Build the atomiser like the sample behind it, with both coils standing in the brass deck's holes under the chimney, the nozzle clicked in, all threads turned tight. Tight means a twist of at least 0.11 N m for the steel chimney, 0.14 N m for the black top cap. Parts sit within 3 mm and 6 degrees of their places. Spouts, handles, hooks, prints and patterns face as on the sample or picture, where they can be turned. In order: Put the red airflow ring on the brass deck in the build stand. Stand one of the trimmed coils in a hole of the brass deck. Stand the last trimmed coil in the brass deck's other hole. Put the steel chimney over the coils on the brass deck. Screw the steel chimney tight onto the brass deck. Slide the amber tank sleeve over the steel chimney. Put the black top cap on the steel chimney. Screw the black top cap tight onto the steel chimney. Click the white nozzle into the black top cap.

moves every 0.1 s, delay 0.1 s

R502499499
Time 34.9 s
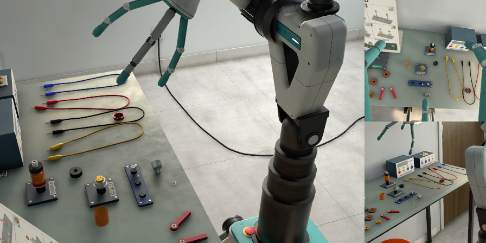C535 R473605449437576485501520598175t500404700i583548700m417548700e484550542

R501500503500501499500t500506500i495497500m505497500
R499502508499502498500t500512500i490494500m510494500
R496505518498504495500t500512500i490494500m510494500
R492509530497506491500t500511500i491495500m509495500
R489512540496509488500t500511500i490495500m510495500
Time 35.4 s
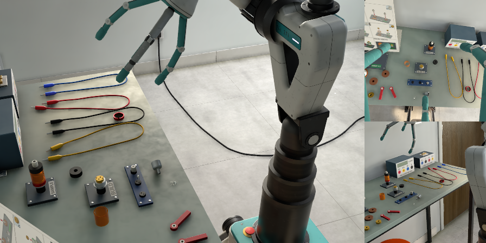C535 R472606452439578485503521598157t500415700i573542700m427542700e483551544

R486515548496511486500t500511500i491495500m509495500
R485515552496512485500t500511500i491495500m509495500
R486516553497513484500t500511500i491494500m509494500
R486516553497513484500t500511500i491494500m509494500
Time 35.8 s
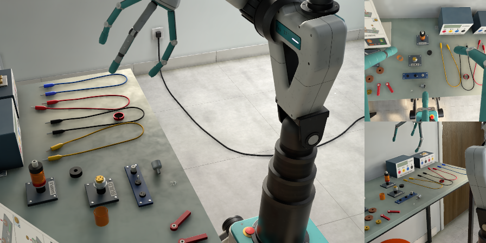C535 R468611467450585488518524595130t500430700i562536700m438536700e477558560

R486517552498513484500t500511500i490494500m510494500e495527553
R485517552498514485500t500511500i490495500m510495500
R485517553499514485500t500511500i490495500m510495500
R486517553499514485500t500512500i490494500m510494500
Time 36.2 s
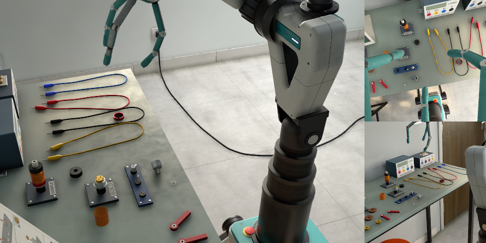C535 R464618486465593491537523590100t500445700i550528700m450528700e474567578

R485518553500514485500t500512500i490494500m510494500
R485517552501514485500t500512500i490494500m510494500
R485517552502515486500t500512500i489494500m511494500
R486516550502514486500t500512500i489494500m511494500e511522536
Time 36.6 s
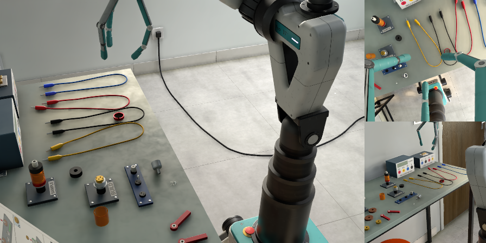C535 R459625505481598495555515582070t500460700i537521700m463521700e475577593

R487516548502513487500t500506500i490494500m510494500
R490513539502511490500t500505500i495497500m505497500
R493509529502508493500t500503499i498498499m502498499
R496505516501505496500t500509498i492495498m508495498
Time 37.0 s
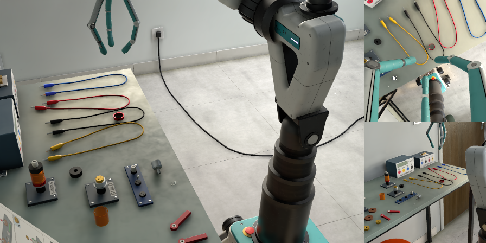C535 R455631521496600498568504573045t500471700i525514700m475514700e479584604

Rt500501500i499499500m501499500
R501500502501501499500t500498501
Ri503502501m497502501
hold
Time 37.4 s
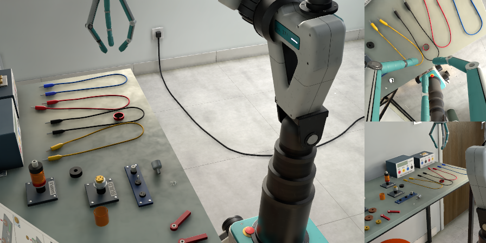C535 R454632526500600499572501570038t500475699i522513699m478512699e480586607

hold
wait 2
R502498498
R502497498
R502497498
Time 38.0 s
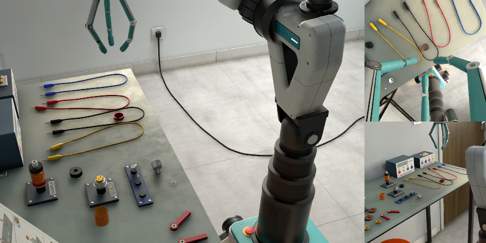C535 R454632526500600500572500570040t500474700i523513700m477513700e480586606

hold
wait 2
R501501499
R501506499e496515501
R501513499e492528500
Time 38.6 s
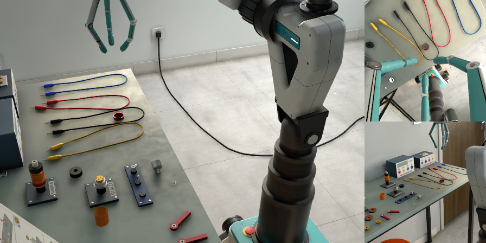C535 R454632526500600500572500570040t500474700i523513700m477513700e479586606

R500521499e488541499
R499528499e486547499
R499533499500500499500e486551499
R501533499e487548500
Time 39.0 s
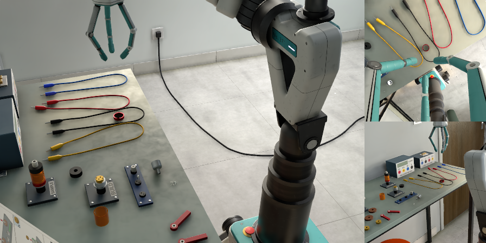C535 R453639525500600500572500570040t500474700i523513700m477513700e476597605

R501531499e488545500
R502530499e488543499
R501526499e488540499
R501527499e488539499
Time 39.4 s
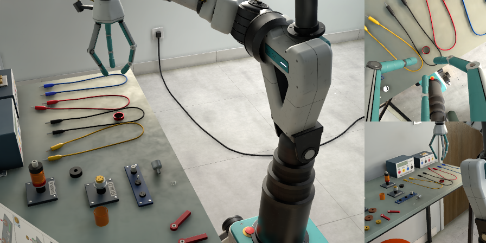C535 R453650525501600500572500570040t500474700i523513700m477513700e471612604

R501526499e489536500
R501528499e490535502
R502527499e491532502
R502526500e492531503
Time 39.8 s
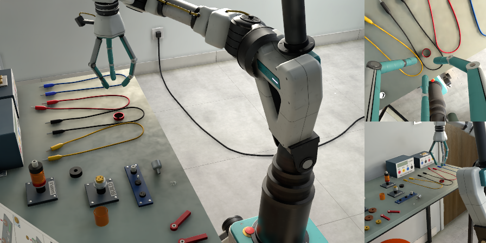C535 R453660525501600500572499570040t500474700i523513700m477513700e467625604

R502524500e492528503
R502524500e492528503
R502525499e491529503
R502524499e491529502
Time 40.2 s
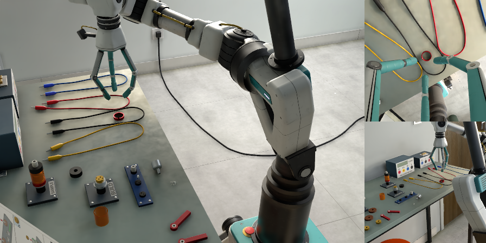C535 R453669525501600500572499570040t500474700i523513700m477513700e464634604

R503519500e491526502
R504511500500500501500e493521502
R504504500
hold
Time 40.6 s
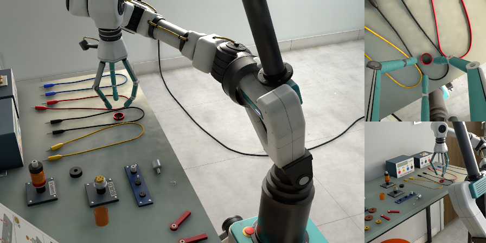C535 R454677526501600500572500570040t500474700i523513700m477513700e461643604

hold
hold
hold
hold
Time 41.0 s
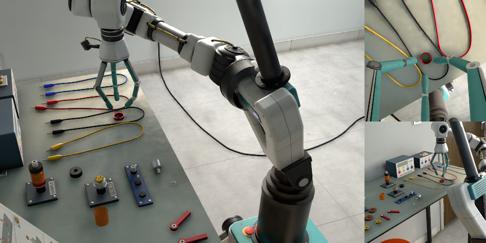C535 R454676526500600500572500570040t500474700i523513700m477513700e460644604

hold
R500506500e505501507
R500513501e508500510
R499520502e512500516
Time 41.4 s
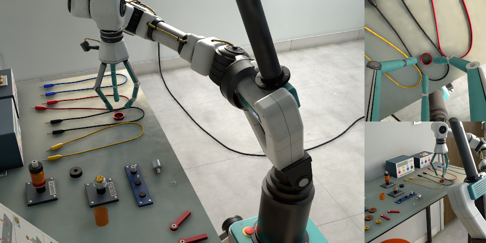C535 R454678526500600500572500570040t500474700i523513700m477513700e460644604

R499524502t500501500i499500500m501500500e512501515
R500522502t500505499i494497499m506497499e510504513
R501518501t500501500i499499500m501499500e506507509
R501511500e504505506
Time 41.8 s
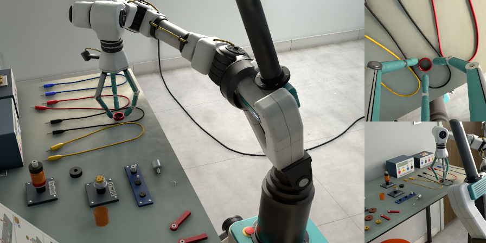C535 R453685527500600500572500570034t500477699i520512699m480512699e464643608

Re502505504
hold
Rt500503500i498499500m502499500
Rt500505500i496498500m504498500
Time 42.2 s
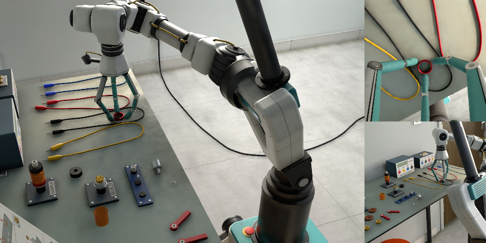C535 R453688527500600500572500570037t500475700i522512699m479512699e464644609

Rt500505500i496498500
Rt500505500i496498500m504498500
Rt500501500i496498500m504498500
Rt500503499i496498499m504498499
Rt500505498i495497498m506497498
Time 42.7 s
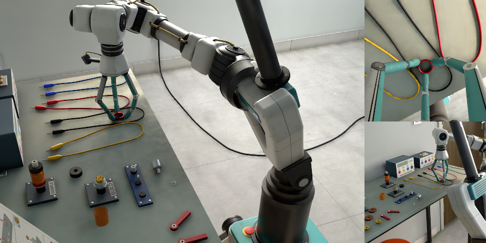C535 R453688527500600500572500570029t500480700i518510700m482511700e464644609

Rm505497498
Rt500504499
hold
R501499499
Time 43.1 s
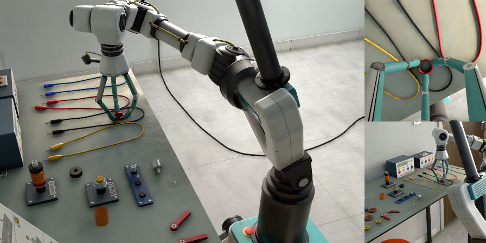C535 R453688527500600500572500570028t500481699i518510699m482511699e464644609

hold
hold
R501493499
R501487497
R501480489500499501500
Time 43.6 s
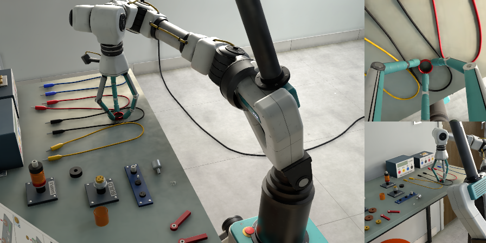C535 R453687527500600500572500570028t500481699i518510699m482511699e464644609

R501478477500497501500e489484482
R500480460500496500500e482476468
R500484446500494500500e478471456
R500488436500493500500e478467448
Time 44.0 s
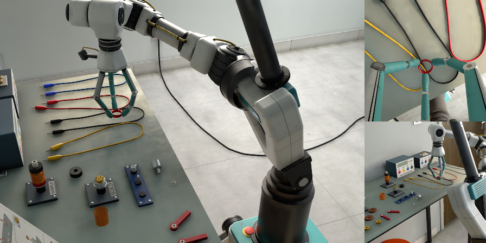C535 R453680518500600500569500572028t500481699i518510699m482511699e460639603

R500489433500492500500e479471445
R501488433500493500500e481475442
R500489433499493501500
R500489433499493501500
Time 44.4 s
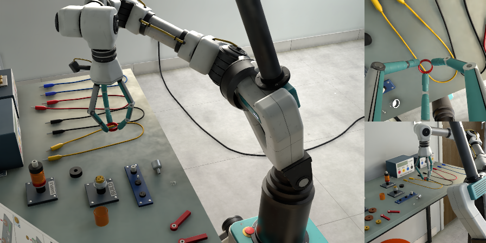C535 R453677496500600501563499578028t500481699i518510699m482511699e453628583

R500489433499492501500
R500489432499492500500
R500489432500492500500
R500489433499493500500
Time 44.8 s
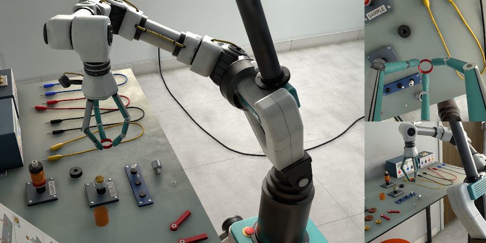C535 R452673473500600500555500583028t500481699i518510699m482511699e448623561

R500490436499493501500e503491440
R500495445499494501500
R501500456499495501500
R501507472
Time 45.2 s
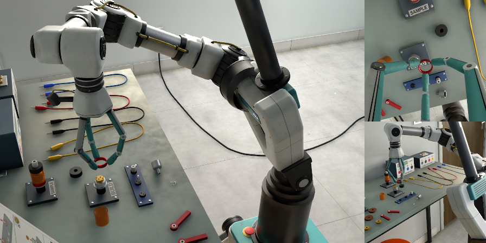C535 R452671452500600500549500587028t500481699i518510699m482511699e449619540

R501511486
R501509496
hold
Ri495498498m505496498
